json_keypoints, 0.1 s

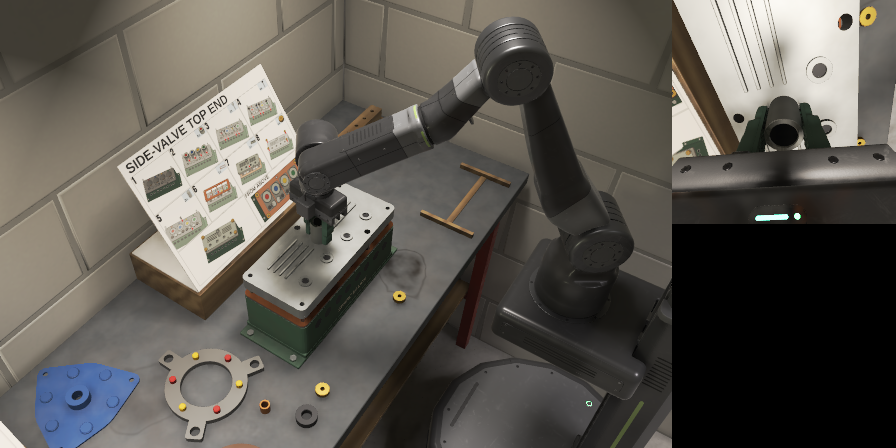R 524 250 178, 0 0 -100, -99 12 0, 34. Base. Camera -27 995 1149, 39 -58 -71, -82 -57 0
{"arm": {"points": [523.9, 249.8, 297.8, 550.5, 246.4, 177.8, 497.2, 253.0, 177.8]}, "base": [0.0, 0.0, 0.000]}

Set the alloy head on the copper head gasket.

{"arm": {"points": [522.7, 249.8, 299.2, 544.2, 247.1, 179.2, 501.2, 252.4, 179.2]}}
